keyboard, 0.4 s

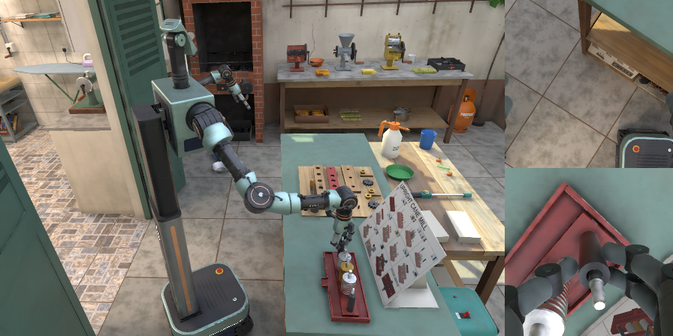R 316 999 998, 4 100 3, 76 -5 65, 20, tips 0 -18 144, 12 18 146, -12 19 146. L -86 790 2004, 39 90 20, 45 0 -89, 126, tips 0 75 145, 12 -74 147, -12 -74 147. Base. Camera 1100, -2 53 85, 100 4 0

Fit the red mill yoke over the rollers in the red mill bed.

R> r21 z2 thumb 0 -2 0 index 0 2 0 middle 0 1 0
